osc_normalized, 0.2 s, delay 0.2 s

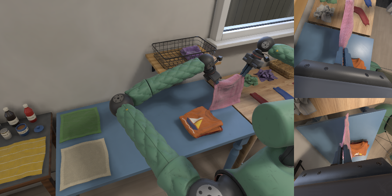R 659 -474 1041, 7 37 -93, -100 1 -7, 6. L 660 -264 1039, 6 -59 -81, -100 1 -8, 4. Base. Camera -77 487 1714, 72 -29 -64, -38 -93 -1

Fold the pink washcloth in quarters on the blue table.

[-0.005, 0.056, 0.117, 0.002, 0.022, 0.002, 0.87, -0.008, 0.058, 0.119, 0.000, 0.019, 0.000, 1.00, 0.000, 0.000, 0.000]
